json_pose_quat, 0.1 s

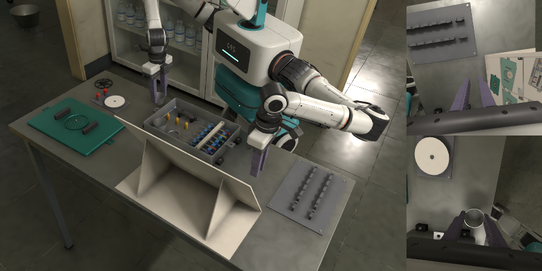R 372 -154 880, 0 0 -100, -91 -41 0, 49. L 340 420 962, 0 0 -100, 91 40 0, 23. Base. Camera 893 914 1714, -43 -61 -66, -84 54 5
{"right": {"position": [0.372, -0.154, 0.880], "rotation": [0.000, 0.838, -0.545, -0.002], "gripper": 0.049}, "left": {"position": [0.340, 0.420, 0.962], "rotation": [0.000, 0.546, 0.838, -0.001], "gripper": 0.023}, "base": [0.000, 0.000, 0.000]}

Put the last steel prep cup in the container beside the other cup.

{"right": {"position": [0.372, -0.152, 0.889], "gripper": 0.039}}
